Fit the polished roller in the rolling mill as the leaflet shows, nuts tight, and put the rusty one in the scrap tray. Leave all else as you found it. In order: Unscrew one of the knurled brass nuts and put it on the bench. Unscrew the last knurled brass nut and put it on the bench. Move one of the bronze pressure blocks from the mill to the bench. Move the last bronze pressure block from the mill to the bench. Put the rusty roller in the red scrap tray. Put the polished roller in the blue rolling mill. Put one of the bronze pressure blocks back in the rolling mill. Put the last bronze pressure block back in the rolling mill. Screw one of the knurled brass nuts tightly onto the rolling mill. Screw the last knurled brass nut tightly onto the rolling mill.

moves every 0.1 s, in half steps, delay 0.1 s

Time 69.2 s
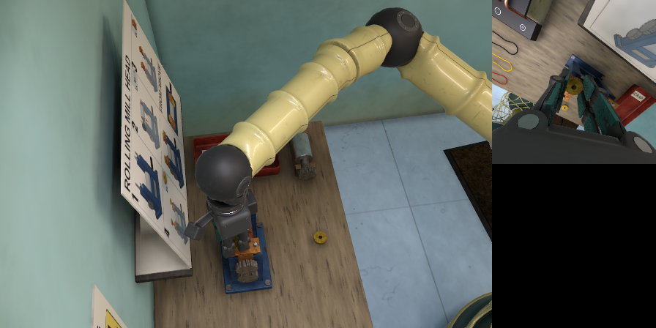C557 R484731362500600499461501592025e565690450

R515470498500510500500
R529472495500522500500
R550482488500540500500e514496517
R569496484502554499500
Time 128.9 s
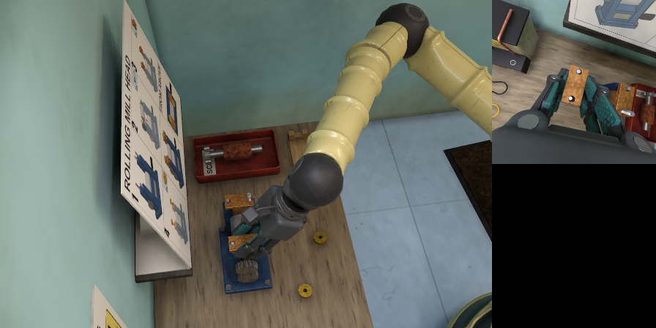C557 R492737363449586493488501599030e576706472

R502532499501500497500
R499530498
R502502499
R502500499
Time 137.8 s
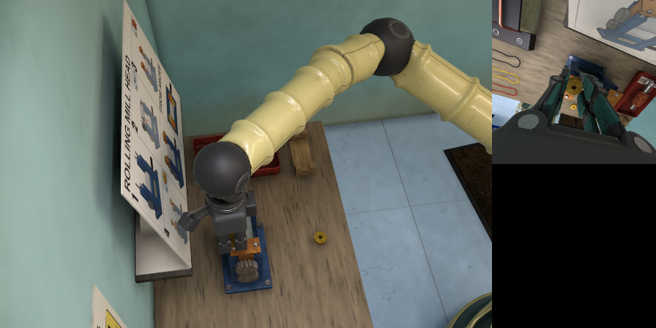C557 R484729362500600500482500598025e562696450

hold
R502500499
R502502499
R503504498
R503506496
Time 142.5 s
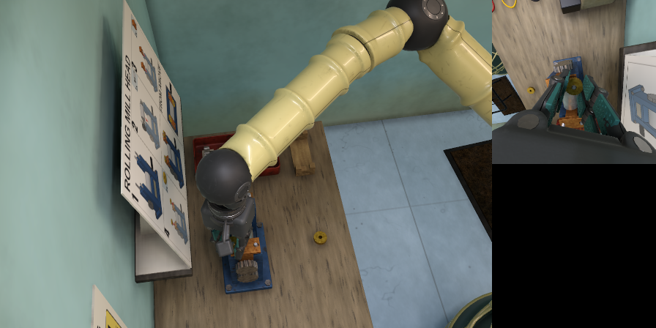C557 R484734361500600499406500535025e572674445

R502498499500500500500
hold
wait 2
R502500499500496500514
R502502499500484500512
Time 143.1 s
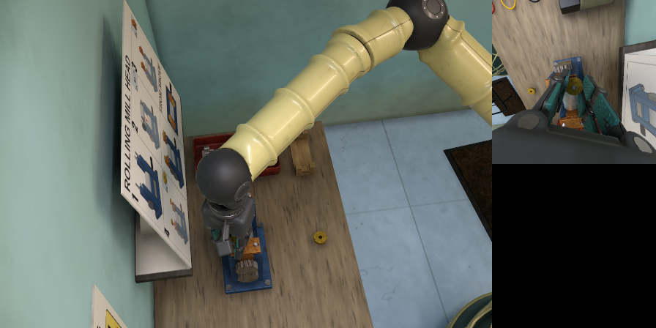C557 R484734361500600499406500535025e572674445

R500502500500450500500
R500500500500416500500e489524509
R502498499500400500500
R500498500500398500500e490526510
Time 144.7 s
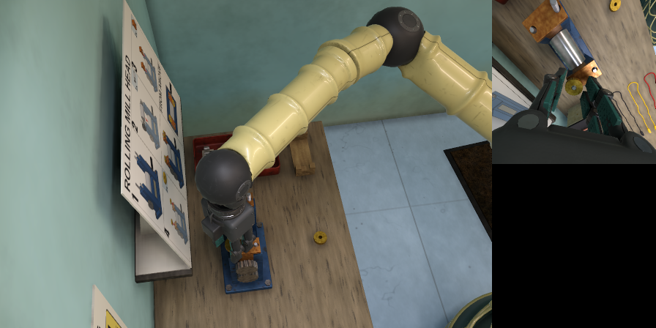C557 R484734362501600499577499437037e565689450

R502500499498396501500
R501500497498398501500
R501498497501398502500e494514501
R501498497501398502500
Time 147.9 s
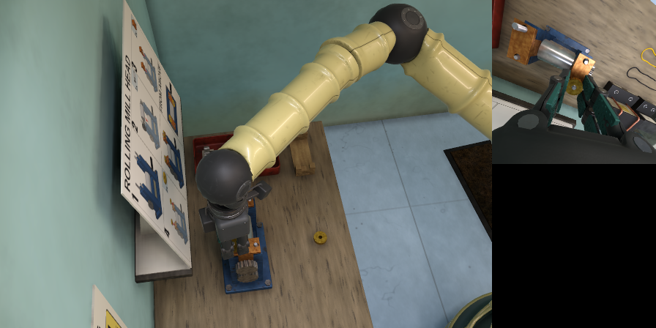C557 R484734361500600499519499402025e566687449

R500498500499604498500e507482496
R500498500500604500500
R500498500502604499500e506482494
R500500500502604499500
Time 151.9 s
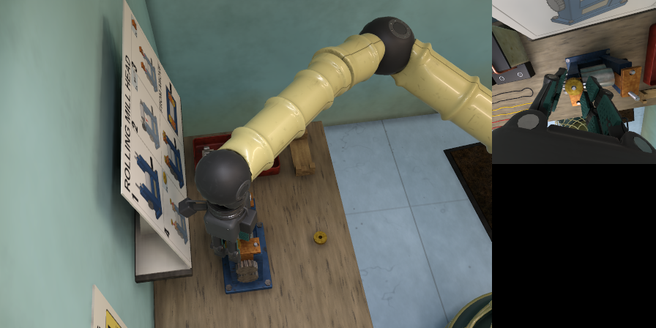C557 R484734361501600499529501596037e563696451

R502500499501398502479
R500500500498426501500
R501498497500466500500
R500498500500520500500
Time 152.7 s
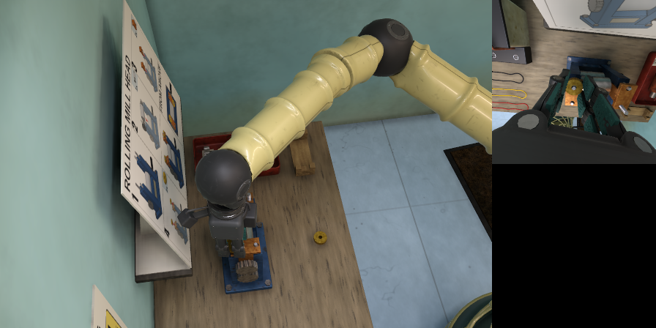C557 R484734362500600499518501598025e562698451

R500498500502602499500
R500498500500604500500
R502498499502604499500e503490496
R500498500502604499500
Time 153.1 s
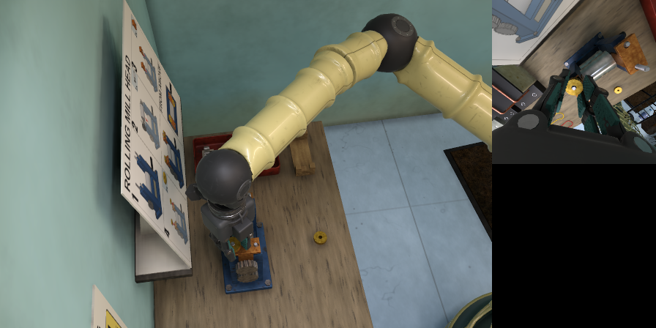C557 R484734362500600499582500557025e564694451

R500498500500604500500
R500498500502604499500e505484497
R500498500502604499500
R500498500500604500500e505486497
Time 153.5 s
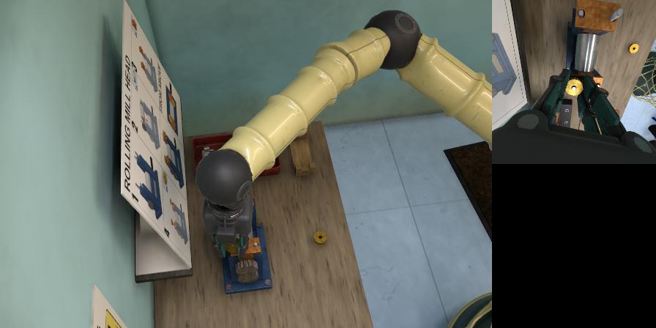C557 R484734362500600499598500482025e565692450

R500498500500604500500
R500498500501604497500e504484495
R500498500499604498500
R500498500500604500500e507484496
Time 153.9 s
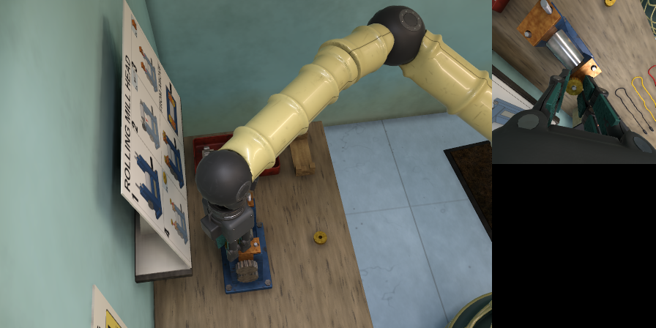C557 R484734362500600499556499417025e566688450

R500498500500604500500
R500498500502604499500e506482494
R500498500502604499500
R500498500500604500500e508478493
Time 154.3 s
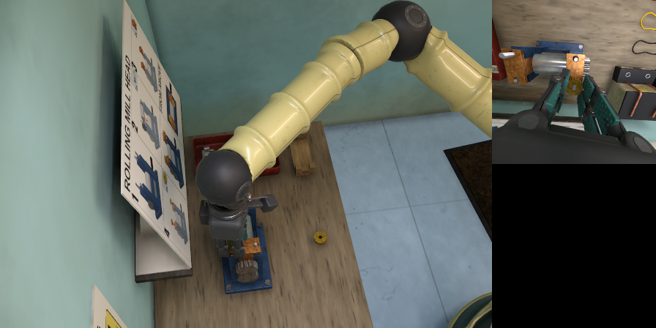C557 R484734361500600499480499402025e567685449

R500498500500604500500
R500498500502604499500e508480493
R500498500502604499500
R500498500500604500500e509478491
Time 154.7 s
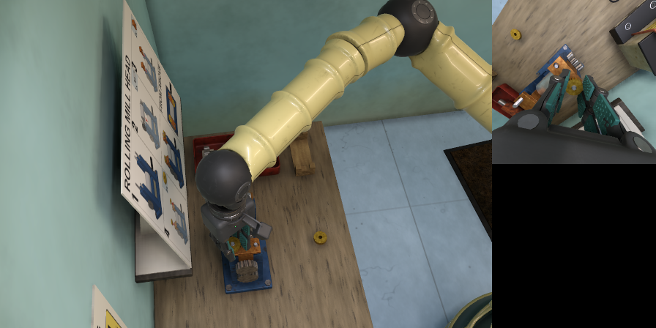C557 R484734361500600499416500446025e569680447

R500498500502604499500
R500498500502604499500e509474488
R500498500500592500500
R500498500500552500500
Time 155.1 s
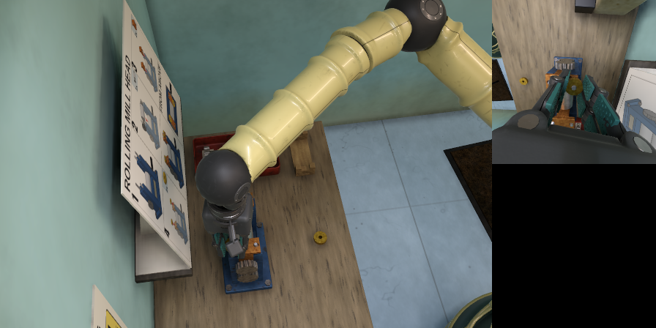C557 R484734361500600499402500521025e571675445

hold
hold
R500498500500496500514
R500498500500486500512
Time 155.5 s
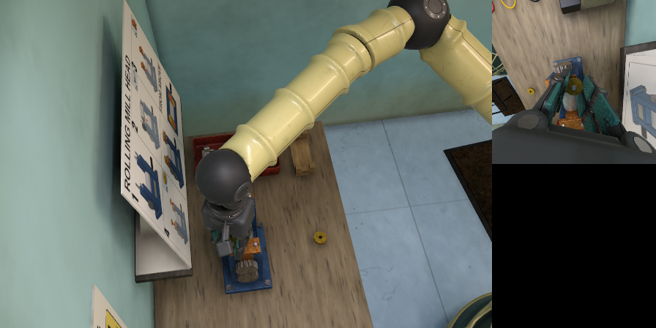C557 R484734361500600499406501534025e572673445

R502498499500450500500e494516506
R502500499500416500500
R500502500501400502500e488528511
R502498499501396502500
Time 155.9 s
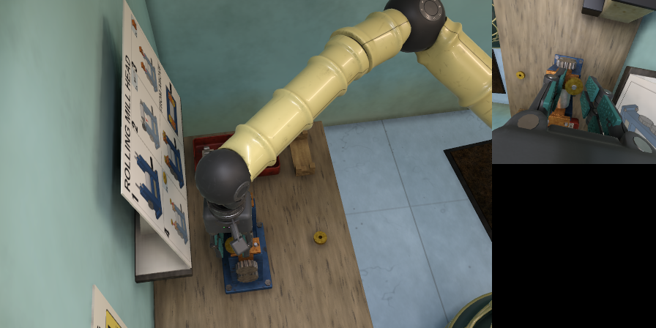C557 R484734362500600499401500490037e571675446

R502498499500398500500e489524509
R501498497500398500500
R500500500500398500500e491524508
R502500499500398500500
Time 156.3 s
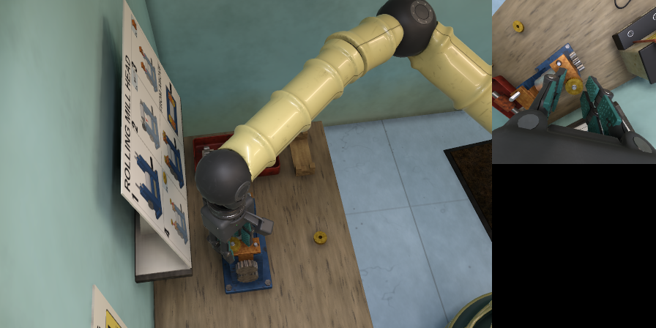C557 R484734362500600499437500422037e569680448

R501500497500396500500e491522505
R501500497500396500500
R500500500498398501500e494520506
R502498499498398501500
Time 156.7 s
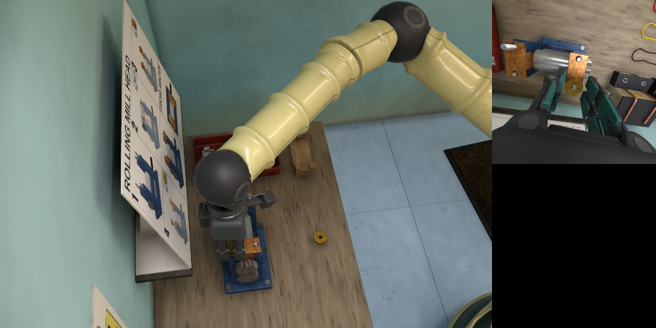C557 R484734361501600499511499401037e567685449

R502498499501398502500e493518504
R502498499501398502500
R502500499500398500500
R502498499500398500500e493520504
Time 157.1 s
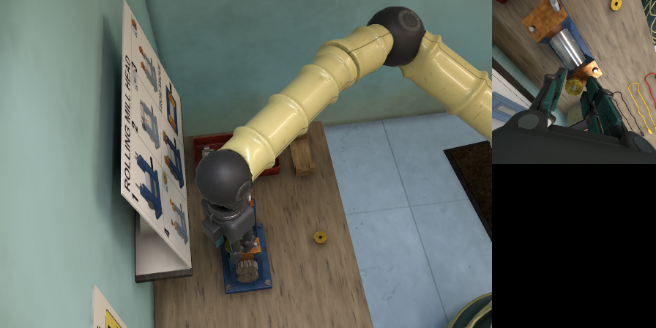C557 R484734362500600499578499437037e566689450

R501498497500398500500
R499502498500396500500
R502498499498396501500e495514503
R502498499498398501500
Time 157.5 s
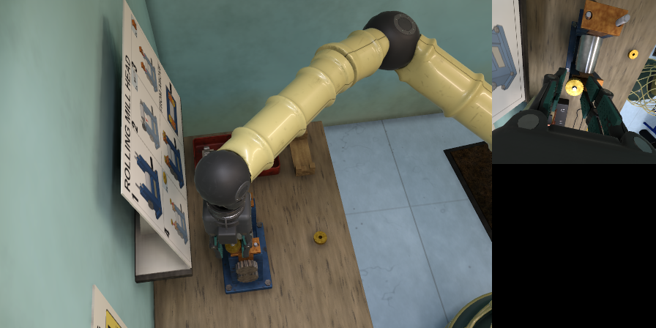C557 R484734362501600499599499511037e564692450

R500500500500398500500
R502500499501398502500e494516501
R502498499501398502500
R500500500500398500500
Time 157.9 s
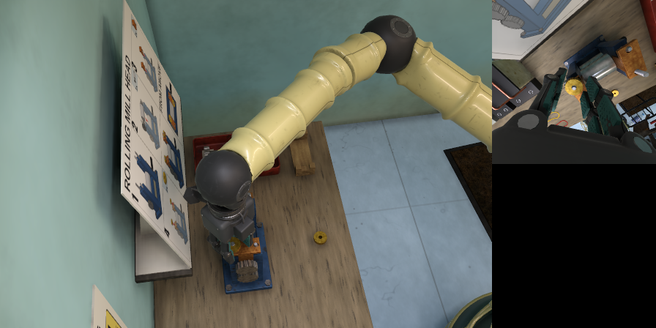C557 R484734361500600500563500578037e563695451

R501498497500396500500e496512500
R503498496498396501500
R500500500498400501479
R500498500500426500500e497512502
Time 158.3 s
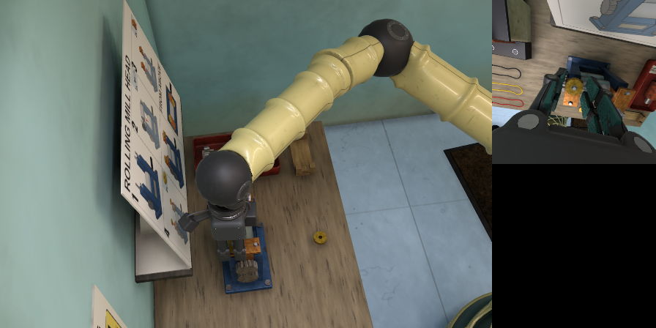C557 R484734361500600499490501599036e562698451

R502500499500466500500
R502500499500520500500
R502500499502568499500
R502500499502594499500
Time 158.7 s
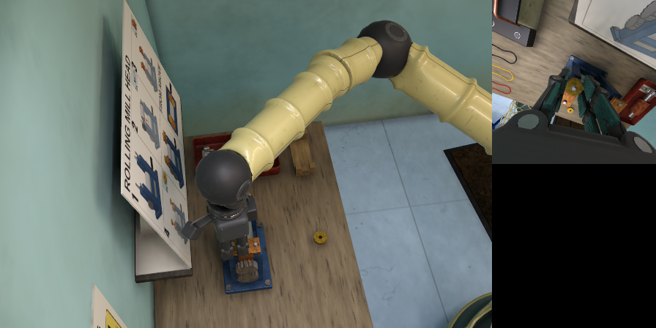C557 R484734361500600499481501598027e562699451

R502500499500600500500e504490500
R502500499500600500500
R502500499502602499500e501494497
R502500499502604499500
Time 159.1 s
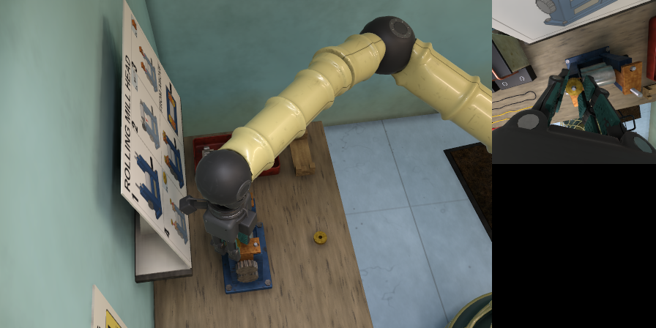C557 R484734362500600499553501585027e563696451

R502500499499604498500
R502500499501604497500e505484497
R502500499502604499500
R502500499502604499500e503488496
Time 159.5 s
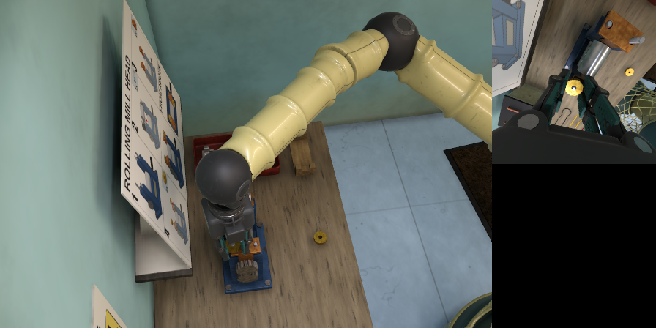C557 R484734362500600499598500521027e564693451

R501500497502604499500
R501500497502604499500e504488495
R501500497499604498500
R499500498499604498500
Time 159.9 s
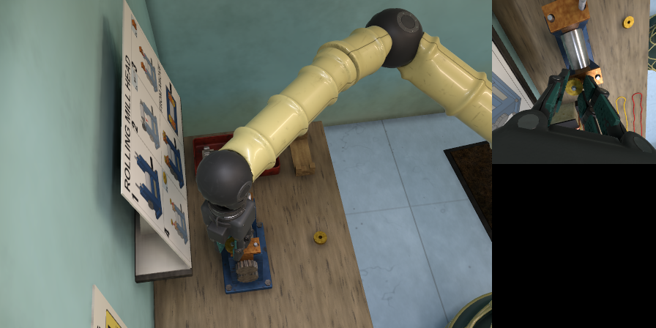C557 R484734362500600499583500445027e565690450

R500500500499604498500e504484495
R499500498500604500500
R499500498500604500500e504484495
R499500498499604498500
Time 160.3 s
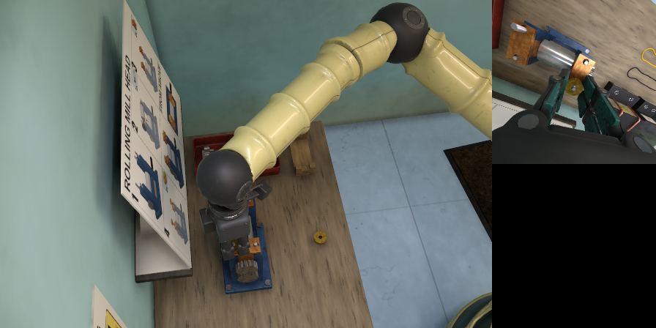C557 R484735362500600499519499402027e567686449

R499500498499604498500e504484495
R500500500500604500500
R500500500500604500500e505482493
R500500500502604499500
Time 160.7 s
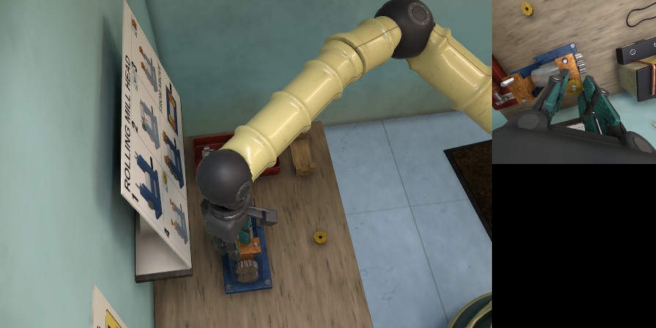C557 R484735361500600499444499417027e568682448

R500500500502604499500e507480492
R500500500502604499500
R500500500502604499500e508476489
R500500500501604497500
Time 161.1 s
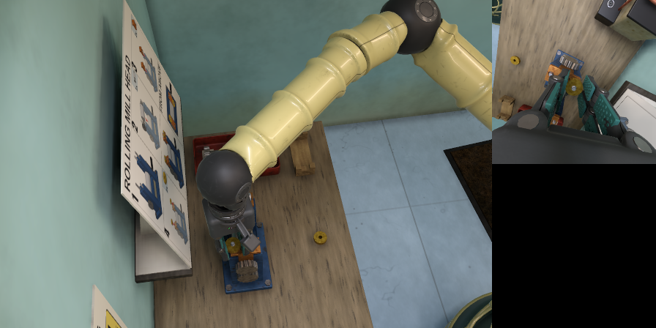C557 R484735361500600499402500483027e570678447

R500500500501590497500e509476488
R501498502502550499500
R501498502500516500500
hold
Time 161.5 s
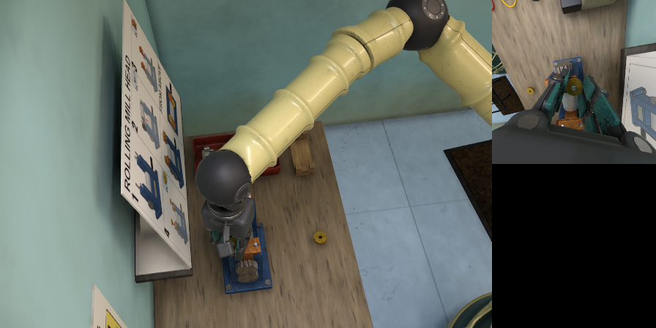C557 R484735361500600499406501534027e572673445

hold
R502498499500500500500
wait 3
R501498502500496500515
R501498502502486499510
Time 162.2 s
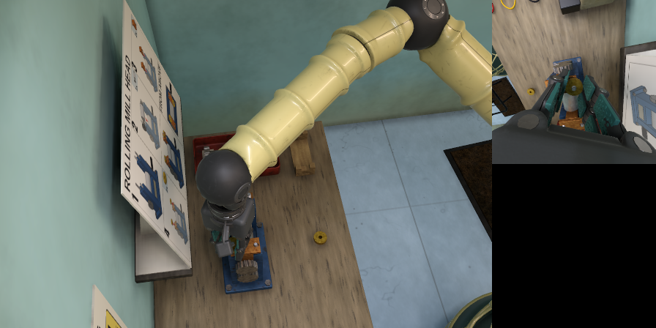C557 R484735361500600499406501535027e572673445

R501498502500450500500
R501500497500416500500e490524510
R502500499500402500500
R500500500500398500500e490526510
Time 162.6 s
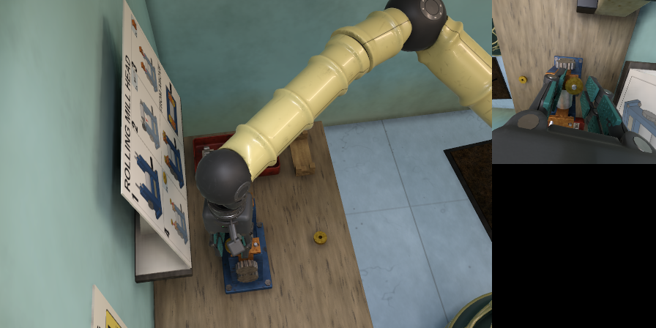C557 R484734362500600499400500500037e571676446

R502498499500398500500
R501500497498398501500e491524508
R501500497498398501500
R500500500500398500500e492522507
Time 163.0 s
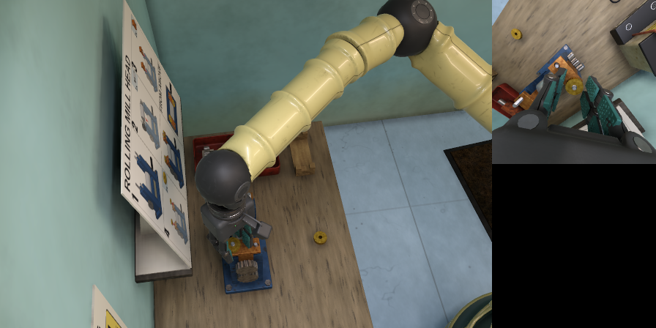C557 R484735362501600499429500430037e569681448

R502498499501398502500
R502500499501398502500e492522507
R502498499500398500500
R500500500500398500500e493518504
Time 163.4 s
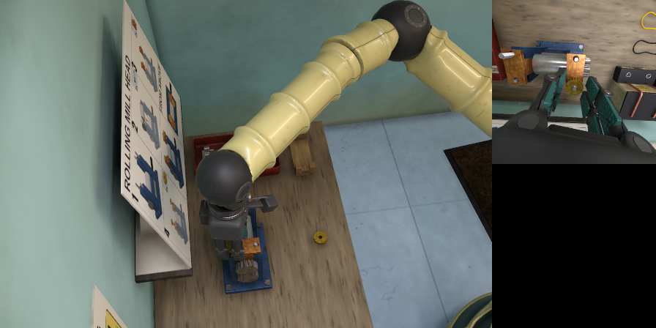C557 R484735362500600499499499400037e567685449

R501498497500398500500
R502498499500400500500e493520504
R502500499498398501500
R500500500498398501500
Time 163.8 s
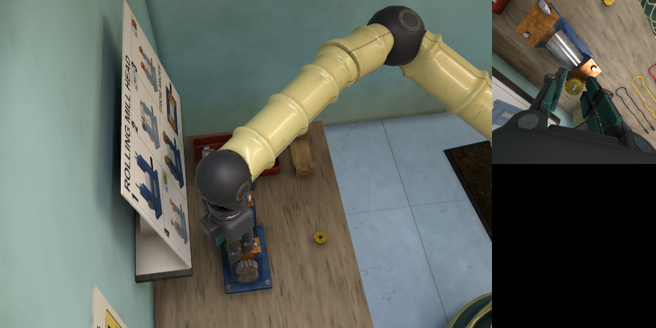C557 R484734362501600500570499428037e565689450

R502500499500398500500e494514501
R501498497501398502500
R499500498500398500500e494516501
R502498499500398500500
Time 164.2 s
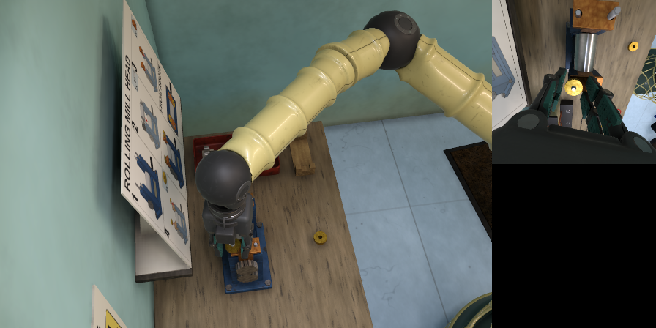C557 R484735362500600499600500498037e564692451

R502500499500400500500
R502498499498400501500e495516503
R502498499498398501500
R500500500500398500500
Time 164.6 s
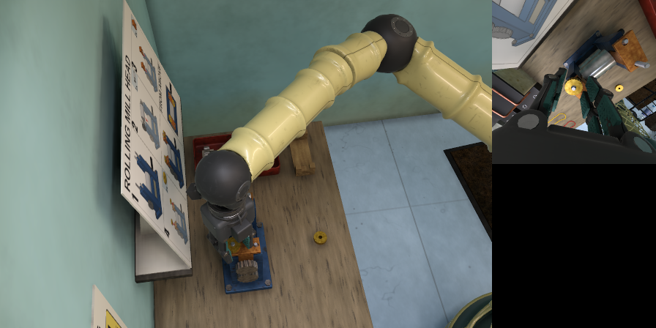C557 R484734362501600499573500569037e563695451

R501498497501398502500e496512500
R501498497499404503479
R500502500500438500500
R502500499500474500500
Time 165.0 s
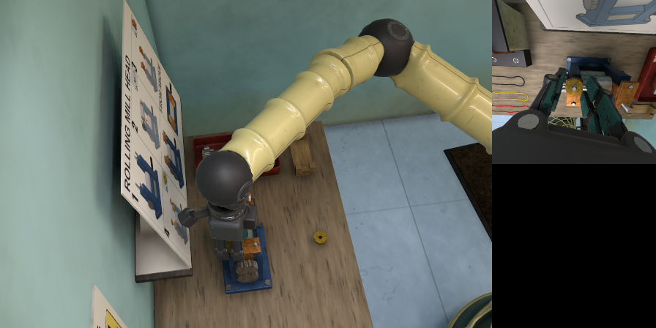C557 R484735361500600499505501600034e562698451

hold
hold
R502498499500544500500
R502500499500588500500e502494499
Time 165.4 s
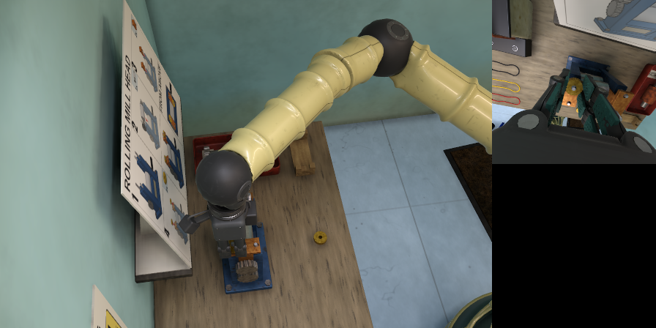C557 R484735362500600499493501600025e562698451

R502500499500602500500
R502500499499602498500
R502500499501602497500e504490500
R502500499502602499500
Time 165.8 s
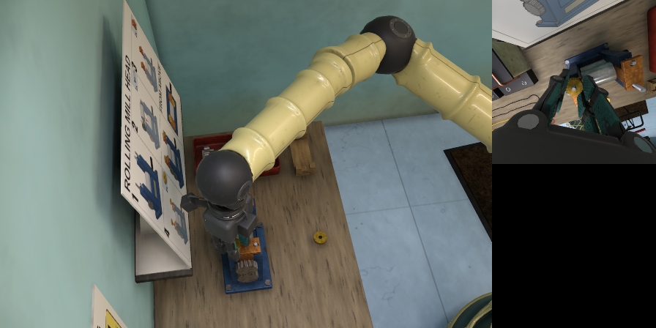C557 R484735362500600499561501579025e563695451

R502500499502602499500e503490498
R502500499502602499500
R500500500502602499500e503490498
R500500500499602498500
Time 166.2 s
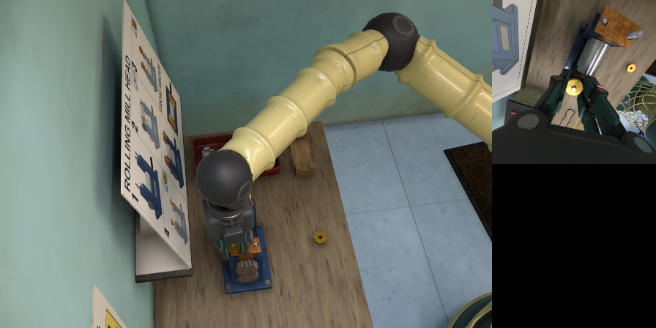C557 R484735362500600499599500514025e564693451

R500500500499602498500
R500500500502602499500e504484495
R500500500502602499500
R500500500501602497500e504486495
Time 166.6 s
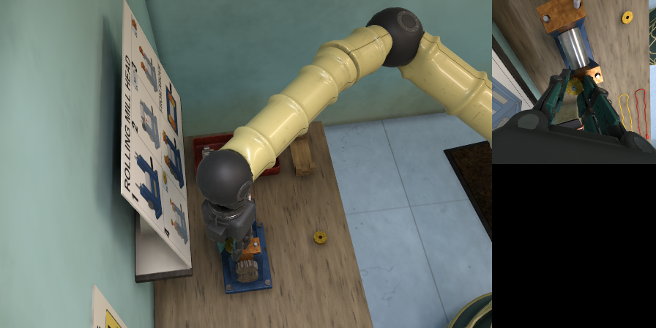C557 R484735362500600499580500440025e565690450

R500500500501602497500
R500500500500598500500e504486495
R500500500500578500500
R500498500500556500500
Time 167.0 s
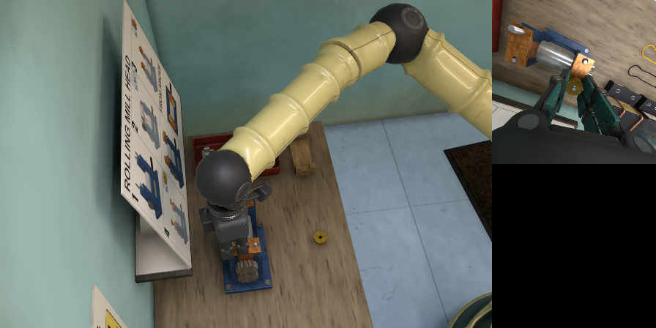C557 R484735362500600499516499401025e566687449

R500498500500546500500
R500498500500544500500e501494497
R500498500502542499500
R500498500500542500500
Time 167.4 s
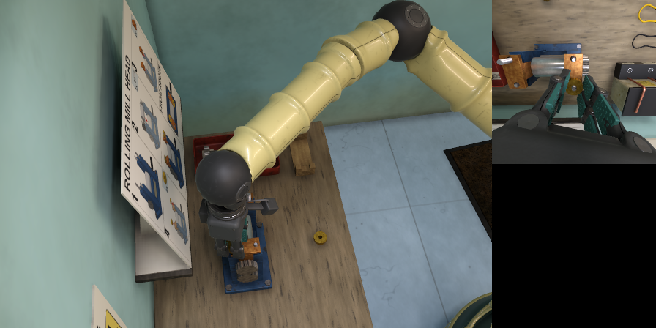C557 R484735361500600499477499403025e567685449

R500498500500544500500
R500498500502544499500e501496497
R500498500500544500500
R500498500500544500500
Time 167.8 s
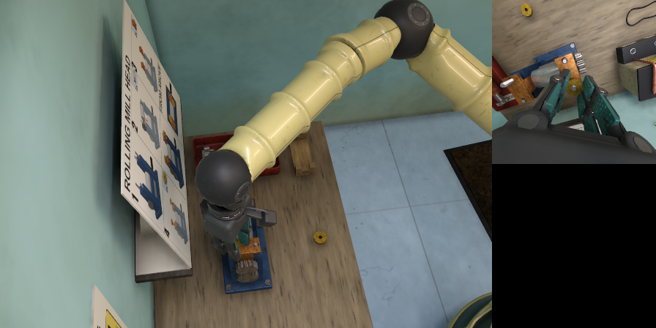C557 R484735361501600499447500415025e568683448

R500498500500544500500
R500498500502542499500
R500498500503532501500
R500498500501522502500
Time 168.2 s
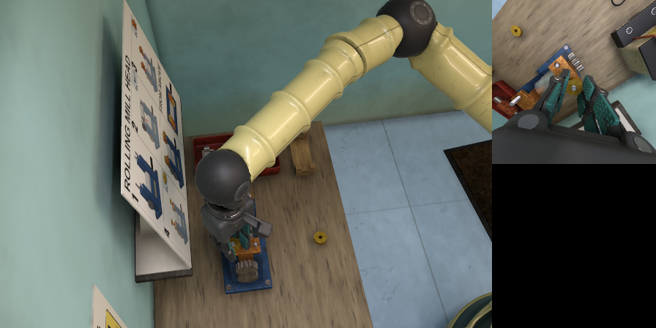C557 R484735361501600499423500436025e569681448

R500498500500518500500e501502502
R500498500500518500500
R500500500500494500500
hold
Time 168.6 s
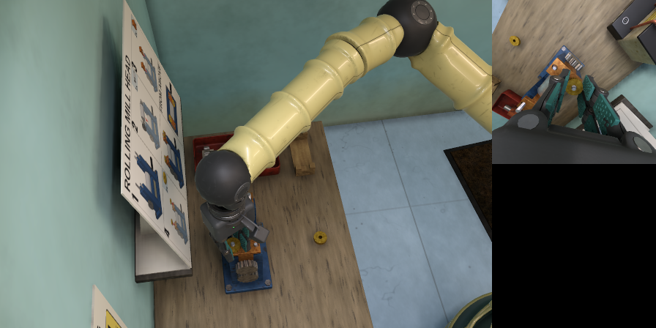C557 R484735361501600499416500446025e569680447

hold
hold
hold
R500500500501500502517
hold
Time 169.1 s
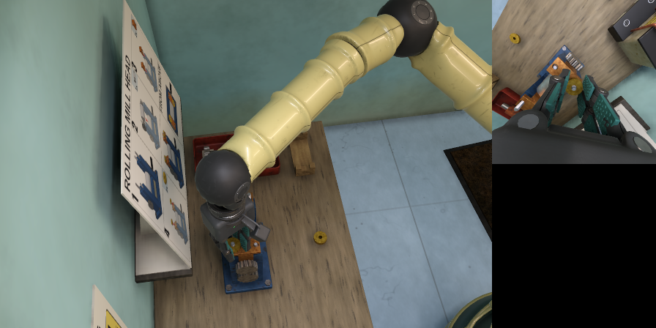C557 R484735361501600499418500442025e569680447

hold
hold
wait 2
R502492499
R502486499
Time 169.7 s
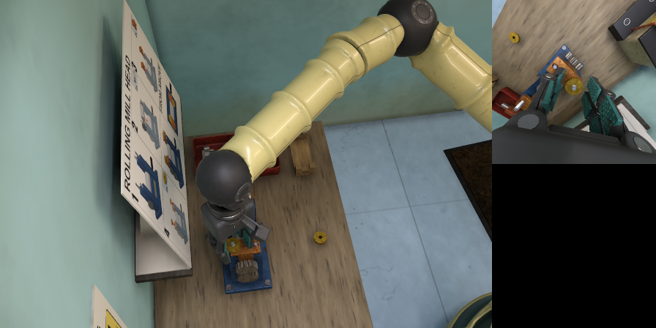C557 R484735362500600499418500442042e569680448

R502476499
R502466499500498500504
R511460503500486500500
R524464510500470500500
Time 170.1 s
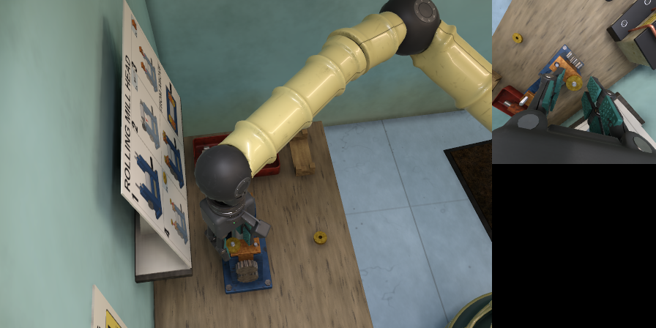C557 R484730362500600499419500442044e570678447

R540480519500450500500
R550496524500434500500e518526548
R554502527500426500500e518536552
R553504525502424499500e518536549
